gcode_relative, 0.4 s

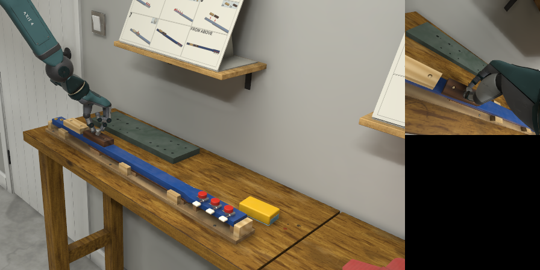R 144 517 962, -3 0 -100, 23 97 -1, 5, tips 16 33 124, 16 61 126, 7 45 69. Base. Camera 1329 -258 1547, -63 67 -39, 71 70 5

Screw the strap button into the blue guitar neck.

G91 G1 X0.0 Y0.0 Z0.0 A0.0 B0.0 C0.0 S10.1
M100 (thumb) -11.1 -0.6 0.8
M100 (index) 9.9 1.0 0.4
